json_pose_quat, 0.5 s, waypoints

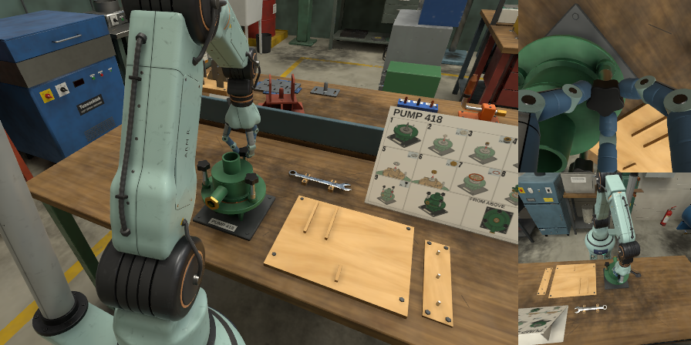R 449 105 163, 0 1 -100, 35 -94 -1, 28, tips 0 -22 146, 21 11 146, -16 14 146. Base. Camera -199 -261 653, 71 35 -61, 43 -90 -2
{"arm": {"position": [0.449, 0.105, 0.163], "rotation": [0.003, -0.984, -0.177, 0.001], "gripper": 0.028, "thumb": [0.000, -0.022, 0.146], "index": [0.021, 0.011, 0.146], "middle": [-0.016, 0.014, 0.146]}, "base": [0.000, 0.000, 0.000]}

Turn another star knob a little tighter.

{"arm": {"position": [0.451, 0.106, 0.165], "rotation": [0.003, -0.985, -0.170, 0.000], "gripper": 0.069, "thumb": [0.000, -0.043, 0.146], "index": [0.036, 0.020, 0.147], "middle": [-0.037, 0.022, 0.146]}}
